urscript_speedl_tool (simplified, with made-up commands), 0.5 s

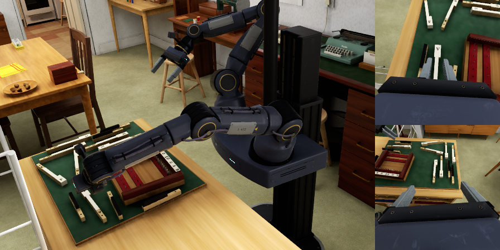R -159 598 1544, -67 59 -44, -60 -9 79, 110. L -383 747 1011, -40 70 59, 83 0 56, 26. Base. Camera 844, -4 48 88, 100 9 0

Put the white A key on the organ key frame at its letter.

right: speedl(in_tool([0.000, 0.000, 0.000, 0.00, 0.00, 0.00]), a=5)
right: rq_move(0)
left: speedl(in_tool([-0.036, -0.002, 0.029, 0.01, 0.00, -0.01]), a=5)
left: rq_move(195)
set_base([0.000, 0.000, 0.000])
